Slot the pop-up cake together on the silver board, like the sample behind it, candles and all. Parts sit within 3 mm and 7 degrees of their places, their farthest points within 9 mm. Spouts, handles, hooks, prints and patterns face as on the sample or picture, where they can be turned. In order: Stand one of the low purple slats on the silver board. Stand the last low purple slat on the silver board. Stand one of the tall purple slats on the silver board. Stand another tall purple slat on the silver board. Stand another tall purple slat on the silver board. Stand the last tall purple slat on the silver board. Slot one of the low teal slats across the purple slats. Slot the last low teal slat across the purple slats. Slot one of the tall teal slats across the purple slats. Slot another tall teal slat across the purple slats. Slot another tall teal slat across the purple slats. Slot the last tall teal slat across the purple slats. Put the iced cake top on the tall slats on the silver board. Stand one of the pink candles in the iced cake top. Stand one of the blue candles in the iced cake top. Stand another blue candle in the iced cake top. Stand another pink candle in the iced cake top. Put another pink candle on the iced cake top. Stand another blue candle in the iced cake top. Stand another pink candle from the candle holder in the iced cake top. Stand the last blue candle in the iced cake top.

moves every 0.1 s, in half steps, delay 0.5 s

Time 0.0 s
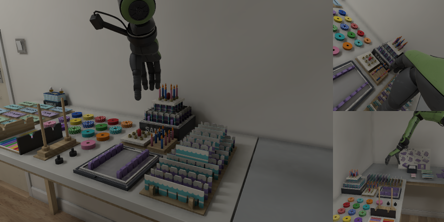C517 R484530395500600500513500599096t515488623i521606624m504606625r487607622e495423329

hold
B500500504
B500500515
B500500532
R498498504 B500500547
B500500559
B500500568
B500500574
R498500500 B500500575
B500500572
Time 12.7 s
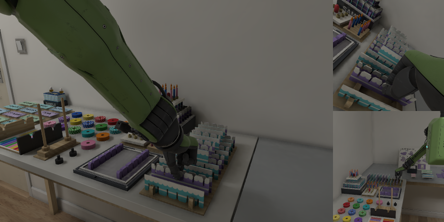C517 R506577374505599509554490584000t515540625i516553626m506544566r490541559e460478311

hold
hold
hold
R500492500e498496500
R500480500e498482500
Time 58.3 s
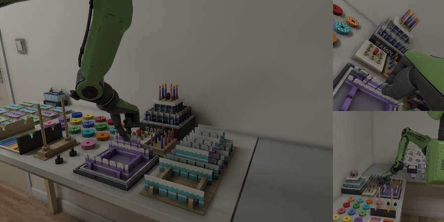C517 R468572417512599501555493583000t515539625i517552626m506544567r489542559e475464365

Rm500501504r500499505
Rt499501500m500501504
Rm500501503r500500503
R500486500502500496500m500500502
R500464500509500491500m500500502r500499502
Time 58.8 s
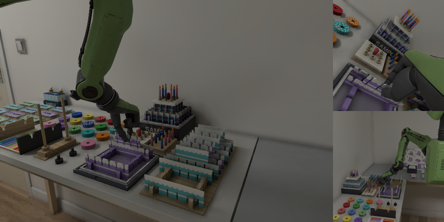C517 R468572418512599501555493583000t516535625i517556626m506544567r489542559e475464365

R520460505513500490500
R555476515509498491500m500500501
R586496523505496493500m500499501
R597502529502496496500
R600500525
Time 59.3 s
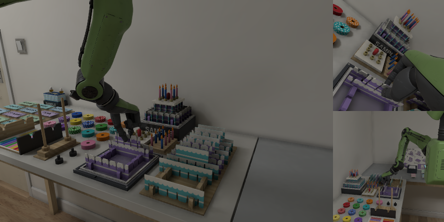C517 R468571418513599502555491583001t515535625i516558626m506545572r490541565e476464364

R599494517502496498500
R597488510
R598482505502496498500
R598478503
R595472498500496498500
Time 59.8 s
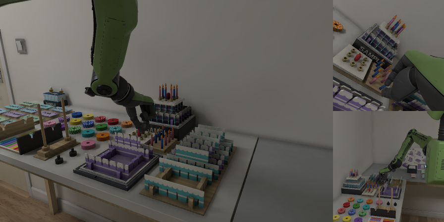C517 R484566422519598509553482583000t515535625i516558626m506544574r490540566e476467351

R588468493500496498500
R578466490
R566468488500498498500
R552472490500498498500
R533480492
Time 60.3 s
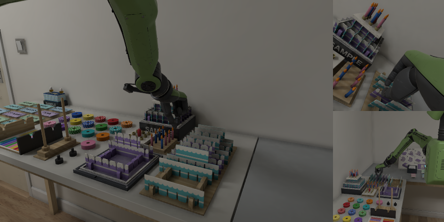C517 R510563425520597510550481584000t515535625i516558626m506544574r490540566e476467350

R515490496
hold
hold
hold
R500510500e500510500
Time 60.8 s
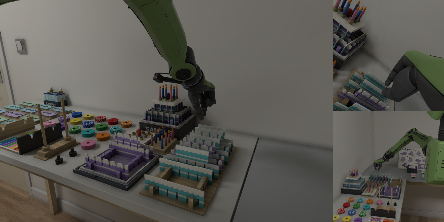C517 R529555423520597511547480586000t515535625i516558626m506544574r490540566e476466350

R500526500e500528500
R500542500e500540502
R502548502e500544502
R502544502e500546500
R500532502e500536498
hold
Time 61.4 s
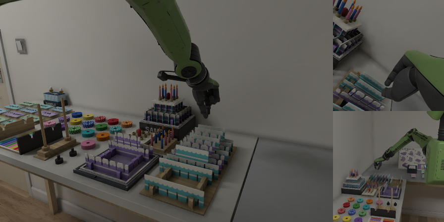C517 R531554422521597511547480586000t515535625i516558626m506544574r490540566e476467350

hold
hold
hold
hold
R500516502492504499500
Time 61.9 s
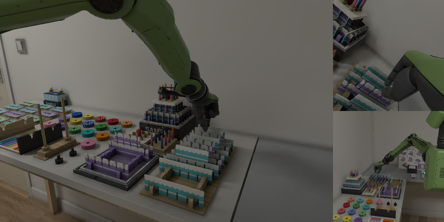C517 R531565422521597511547480586000t515535625i516558626m506544574r490540566e476478350

R499532504486508500500
R499536506486508500500
R499530504490506501500
R500516500494504499500
R500506498
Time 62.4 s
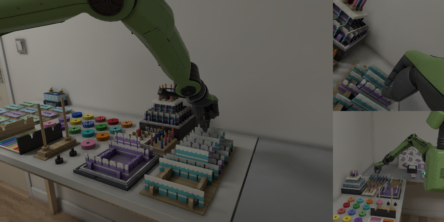C517 R531565422521597511547480586000t515535625i516558626m506544574r490540566e476478350

hold
hold
Rt500506500i500495500
Ri501494500
Rt500507499i501494499
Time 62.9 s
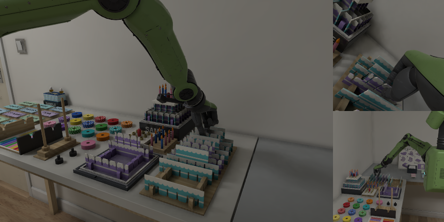C517 R531572422521598501552488585000t515535625i516558626m506544574r490540566e476476361

Rt501506498i501493498r500501499
Rt501507497i501492497m500500497r501500497
hold
Rm500500497r500500497
Ri501494498m500500497r500500497
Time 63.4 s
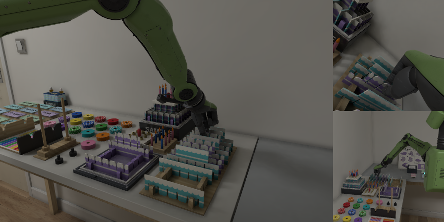C517 R531572422521598500552488585000t515539625i516555626m506543574r490540566e476476362

R500492500e500494500
R500480502m500500497r500501498e500480500
R498466502e500466500
R498452500e501458496
R498442498r500501499e501452490
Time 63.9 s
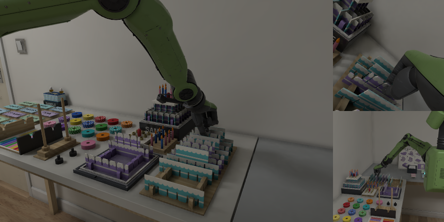C517 R531572422521598500552488585000t515540624i516553626m506544570r490540563e476476361

R498442498e499452490
R498446500e501454494
R498450500e500454498
R498450500e500454498
R496450499e500454498
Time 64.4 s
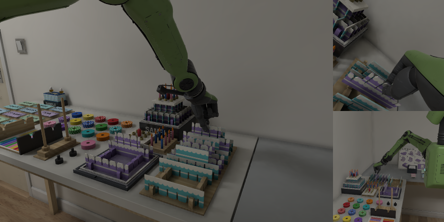C517 R531564423521598501552488585000t515540624i516553626m506544567r490541560e476470361

R496450498e500454498
R498450498e500454500
R498450500e500454500
R498454500e500454502
R498462500e499456508
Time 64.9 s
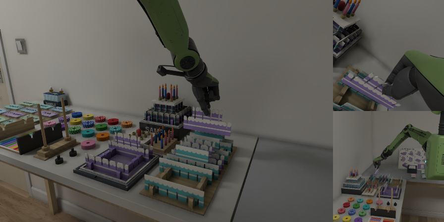C517 R531551423521598502551487585000t515540624i516553626m506544567r490542559e476458360

R498474500e501466510
hold
hold
R502500500
hold
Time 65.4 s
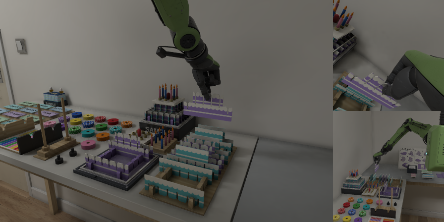C517 R531539423521598501552487585000t515540624i516553626m506544567r490542559e476445360

hold
R474514497
R445532491502500500500
R419542486502500502500
R405542484
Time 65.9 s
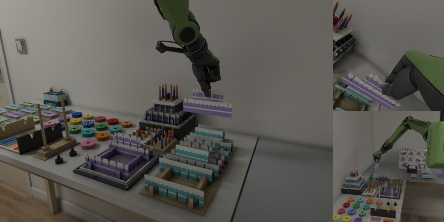C517 R531537422521598501552488585000t515540624i516553626m506544567r490542559e476441362

R395536485502500502500
R389528484
R387518484502500502500
R385508483502500502500
R387498484502500502500
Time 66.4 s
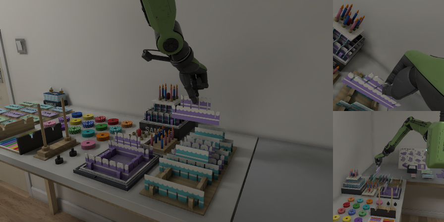C517 R519543420521598501552488584000t515540624i516553626m506544567r490542559e476442358

R389490482502500502500
R400486481502500502500
R413482483502500502500
R433482485
R451484490
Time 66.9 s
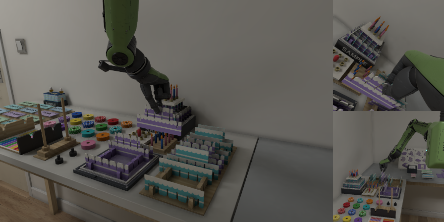C517 R490549416520598503553487584000t515540624i516553626m506544567r490542559e477447348

R472492494500500502500
hold
hold
hold
hold
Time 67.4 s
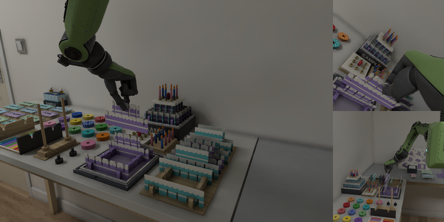C517 R468544412519598504553486584000t515540624i516553626m506544567r490542559e476452341

R500508500e499510496
R500522500e499526496
R500538500e500538498
R500550502e499542504
R500558502e501546504
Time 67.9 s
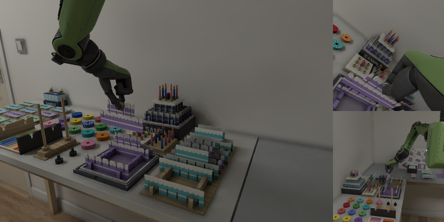C517 R465544411518598504553486584000t515540624i516553626m506544567r490542559e476452341

R498554502e500546502
R496550501e500546500
R496548501e500546500
R498548504e500546500
R498548504e500546500
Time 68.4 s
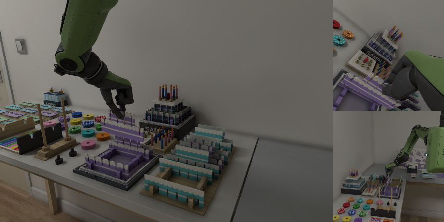C517 R466552411518598504553487584000t515540624i516553626m506544567r490542559e476459341

R498542504e500546500
R498530502e500538498
hold
hold
hold
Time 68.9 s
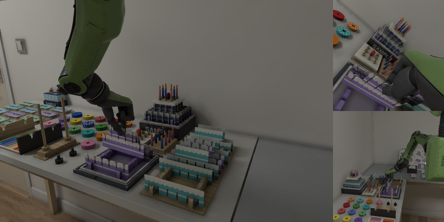C517 R466565411517598504553487584000t515540624i516553626m506544567r490542559e476471341

hold
hold
R502500498
R504500499500500498500
R502502498
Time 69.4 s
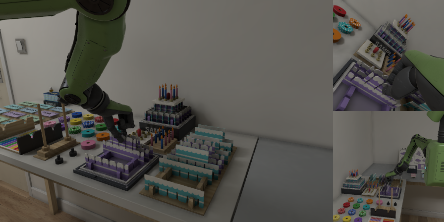C517 R465570411518598505553486584000t515540624i516553626m506544567r490542559e476478341

hold
R500504500500500502500
R498504502
R496506503498498504500
R494506503498498504500
hold
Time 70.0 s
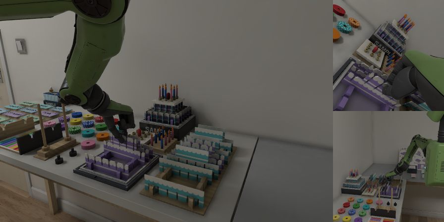C517 R466570411519598505553486584000t515540624i516553626m506544567r490542559e476479339

R498502502
hold
hold
Rt502505499i501495499
Rt500502500i500498500
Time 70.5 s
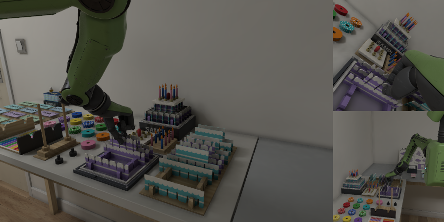C517 R465572411516599504552488584000t515540624i516553626m506544567r490542559e476477343

Rt500499500i500501500
Rt500498500i500502500
Rt500497500i499504500
Rt500498500i499505500
Ri499506500
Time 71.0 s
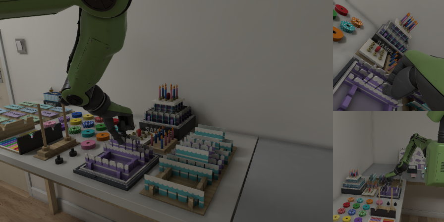C517 R465572411516599504552488584000t515540624i516554626m506544567r490542559e476477344

Ri499506500
Ri500505500m500500501r500500501
Ri500504499m500500504r500499504
Rm500500505r500499505
Rt501500500m500500505r500499504
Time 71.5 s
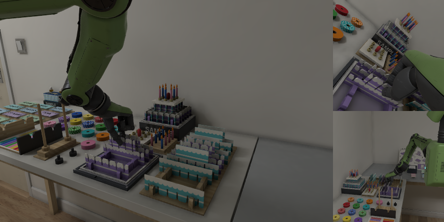C517 R465572411516599504552488584000t514536625i516553626m506544567r490542559e476477344

Rm500500502r500499503
Rm500500502
hold
hold
hold
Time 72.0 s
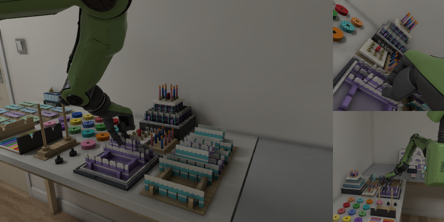C517 R465572411516599504552488584000t514536625i516556625m506543571r490541563e476477344

R500494500e501488506
R500480500e501474506
R500464500e500464502
R498458498e500458498
R500462498e500460500
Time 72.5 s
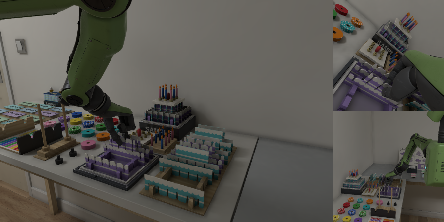C517 R465572411516599504552488584000t515536625i516558625m506543574r490540566e476477344

R500476498e500474500
R500490500500500500500e500490500
hold
hold
hold
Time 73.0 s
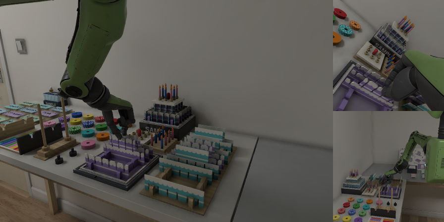C517 R465566411516599503552489584000t515536625i516558625m506543574r490540566e476470344

hold
hold
hold
R515494508502500496500
R534490516507502495500
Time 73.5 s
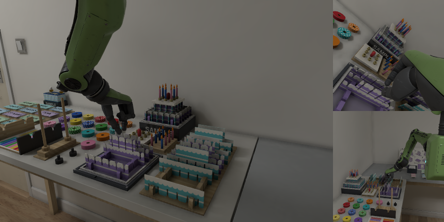C517 R465563411516599503552489584000t515536625i516558625m506543574r490540566e476467344

R563504524508500499500
R587522525507496507500
R602528523506494513500
R607520516506494515500
R610508506506494515500
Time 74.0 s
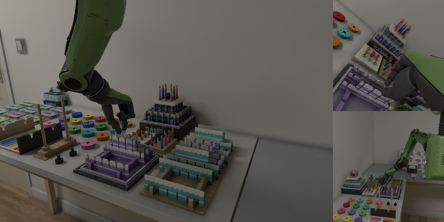C517 R466562412517598504552488584000t515536625i516558625m506543574r490540566e476467344

R609498496506494515500
R609486484506494515500
R604476475504494515500
R593470470504496515500
R577464467502496512500
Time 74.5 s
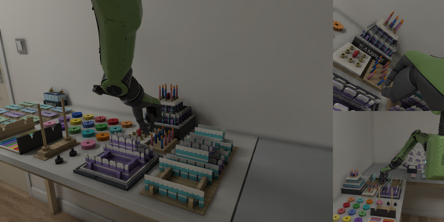C517 R488566418510599510551486585000t515536625i516558625m506543574r490540566e476469341

R558466469503496510500
R541470475501496508500
R522482485
R509494495
R500500500
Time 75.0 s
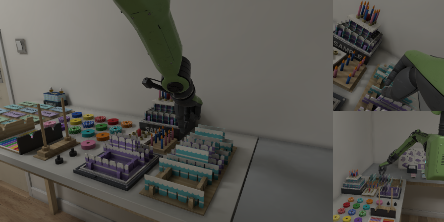C517 R515562413496599515548489587000t515536625i516558625m506543574r490540566e476469340

hold
hold
hold
R500504500
R500518500e500518498
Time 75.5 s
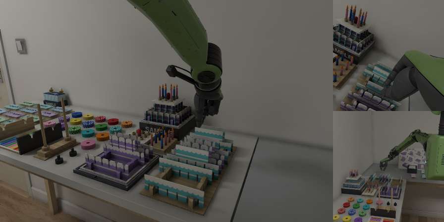C517 R524556408489598516547491588000t515536625i516558625m506543574r490540566e476468341

R500534500e500536498
R500542500e500544498
R500538502e500538500
R500522502e500524500
hold
hold
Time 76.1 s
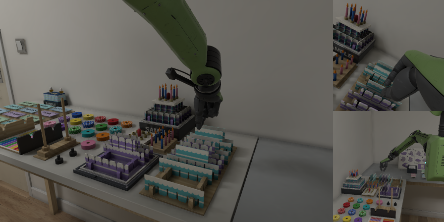C517 R524559408490598516547491588000t515536625i516558625m506543574r490540566e476470341

hold
hold
hold
R498518500499506492500
R496532501496512485500
